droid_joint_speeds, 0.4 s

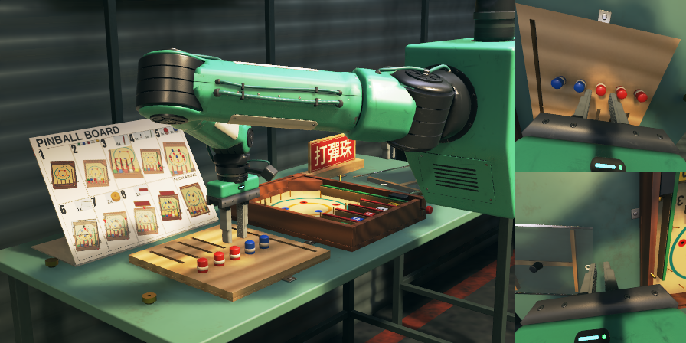R joints 84 71 -88 111 -93 88 -139, 516 -397 99, 0 0 -100, 2 100 0, 14. L joints 106 55 -124 122 87 -68 63, 476 270 48, 0 0 -100, 2 100 0, 33. Torso joints 605. Base. Camera -506 1270 519, 66 -72 -23, -74 -67 -2

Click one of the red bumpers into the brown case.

[0.00, 0.00, 0.00, 0.00, 0.00, 0.00, 0.00, 0.87, -0.11, -0.02, -0.03, -0.03, -0.11, 0.08, 0.02, 0.70, 0.000, 0.000, 0.000, 0.000]
